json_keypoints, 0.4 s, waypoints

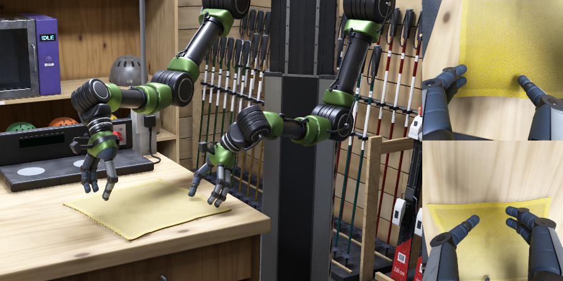R 747 -371 980, 8 -10 -99, -53 -85 4, 46, tips 0 -32 146, 12 31 146, -12 31 146. L 573 -150 928, 45 -30 -84, -64 -77 -7, 90, tips 0 54 146, 12 -53 147, -12 -54 146. Camera 2268 363 1561, -93 -27 -26, -28 96 0
{"right": {"points": [737.6, -359.8, 1099.3, 764.4, -343.6, 978.9, 729.5, -399.3, 981.6], "thumb": [0.0, -32.1, 145.7], "index": [11.5, 30.8, 146.5], "middle": [-11.5, 30.8, 146.5]}, "left": {"points": [519.0, -114.1, 1029.6, 537.4, -192.2, 924.8, 607.7, -108.0, 932.0], "thumb": [0.0, 53.8, 145.9], "index": [11.5, -52.5, 147.0], "middle": [-11.5, -53.7, 145.9]}}

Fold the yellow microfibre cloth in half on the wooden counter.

{"right": {"points": [736.5, -359.5, 1100.0, 763.3, -343.1, 979.6, 728.4, -398.8, 982.2], "thumb": [0.0, -32.4, 145.4], "index": [11.5, 30.6, 146.9], "middle": [-11.5, 30.6, 146.9]}, "left": {"points": [519.0, -114.5, 1063.7, 537.4, -192.0, 958.6, 607.7, -108.3, 966.2], "thumb": [0.0, 53.9, 146.1], "index": [11.5, -52.0, 147.2], "middle": [-11.5, -53.3, 146.0]}}
